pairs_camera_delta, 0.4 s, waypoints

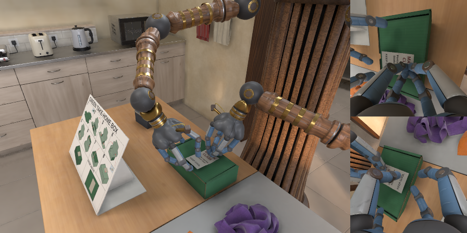R 45 159 849, 54 76 37, -84 52 15, 42, tips 0 -42 179, 47 0 178, 0 20 179, -132 0 166. L 152 143 925, -42 80 42, 16 -40 91, 1, tips 0 10 176, 7 -2 177, -3 -10 178, -9 1 177. Base. Camera 1487, -1 -87 -50

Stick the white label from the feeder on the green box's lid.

R: position x=-44 y=-62 z=+38 rotation rx=+1.1 ry=-4.0 rz=+6.8 grip=+1 thumb thumb_x=+0 thumb_y=+0 thumb_z=+0 index index_x=+0 index_y=+0 index_z=+0 middle middle_x=+0 middle_y=+0 middle_z=+0 ring ring_x=+0 ring_y=+0 ring_z=+0 | L: position x=-7 y=+3 z=-4 rotation rx=+1.1 ry=+6.5 rz=-11.2 grip=-1 thumb thumb_x=+0 thumb_y=-23 thumb_z=-17 index index_x=-37 index_y=+1 index_z=-30 middle middle_x=+3 middle_y=+39 middle_z=-31 ring ring_x=+37 ring_y=-1 ring_z=-29 | base forward=+0 left=+0 turn_left=+0.0
